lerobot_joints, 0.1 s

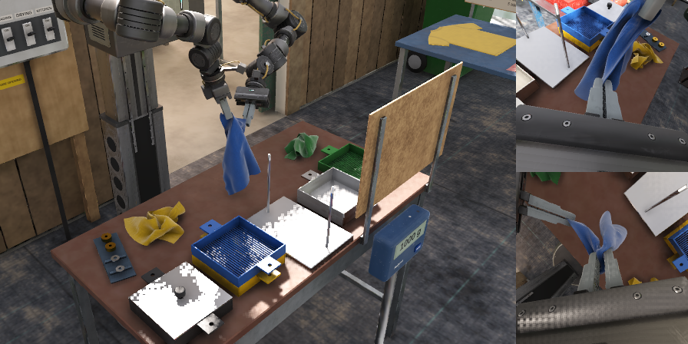R joints 97 9 -111 118 -57 -13 132, 428 -6 292, 12 26 -96, 89 -46 -1, 10. L joints 29 49 -70 125 -14 -27 46, 413 90 221, 43 -74 -52, -87 -48 -5, 2. Torso joints 927. Base. Camera 1512 -998 1049, -58 60 -55, 72 70 1
{"right_j1.pos": 97.4, "right_j2.pos": 9.2, "right_j3.pos": -110.7, "right_j4.pos": 117.6, "right_j5.pos": -56.5, "right_j6.pos": -13.2, "right_j7.pos": 132.4, "right_grip.pos": 9, "left_j1.pos": 28.5, "left_j2.pos": 48.9, "left_j3.pos": -69.5, "left_j4.pos": 124.6, "left_j5.pos": -14.3, "left_j6.pos": -26.9, "left_j7.pos": 46.1, "left_grip.pos": 2, "t1.pos": 927.0, "forward.pos": 0.0, "left.pos": 0.0, "turn_left.pos": 0.0}

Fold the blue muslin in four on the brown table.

{"right_j1.pos": 96.1, "right_j2.pos": 11.7, "right_j3.pos": -110.8, "right_j4.pos": 118.8, "right_j5.pos": -54.3, "right_j6.pos": -14.9, "right_j7.pos": 126.2, "right_grip.pos": 5, "left_j1.pos": 39.1, "left_j2.pos": 49.3, "left_j3.pos": -71.2, "left_j4.pos": 123.7, "left_j5.pos": -29.9, "left_j6.pos": -23.4, "left_j7.pos": 55.8, "left_grip.pos": 0, "t1.pos": 927.0, "forward.pos": 0.0, "left.pos": 0.0, "turn_left.pos": 0.0}
